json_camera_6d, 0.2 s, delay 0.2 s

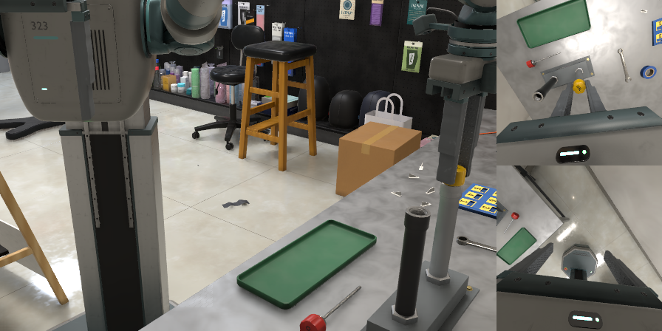R -271 -71 658, 0 93 38, -100 0 -1, 128. L 294 7 752, 0 93 37, 76 -24 60, 31. Camera 506, 0 -93 -37
{"right": {"position": [-0.271, -0.071, 0.658], "rotation": [0.013, 0.376, -0.927, -1.000, 0.003, -0.013], "gripper": 0.128}, "left": {"position": [0.294, 0.007, 0.752], "rotation": [-0.651, -0.284, 0.703, 0.759, -0.242, 0.605], "gripper": 0.031}}

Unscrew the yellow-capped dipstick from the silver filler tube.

{"right": {"position": [-0.271, -0.071, 0.658], "rotation": [0.013, 0.375, -0.927, -1.000, 0.004, -0.012], "gripper": 0.128}, "left": {"position": [0.294, 0.006, 0.751], "rotation": [-0.990, 0.051, -0.135, -0.144, -0.370, 0.918], "gripper": 0.000}}
